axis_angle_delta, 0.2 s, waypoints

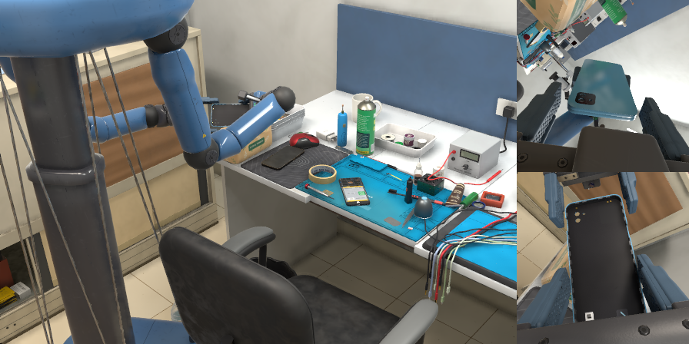R 507 -294 942, 54 69 -49, 64 5 77, 77. L 512 -195 931, 7 -100 1, 64 6 77, 94. Base. Camera -1325 -737 1774, 85 19 -49, 19 -98 -4

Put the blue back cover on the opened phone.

right position: 0.0 0.0 0.0; gripper: 7.5
left position: 0.0 -0.8 0.0; rotation: 0.67 0.51 0.55 0.1
base: 0.0 0.0 0.0
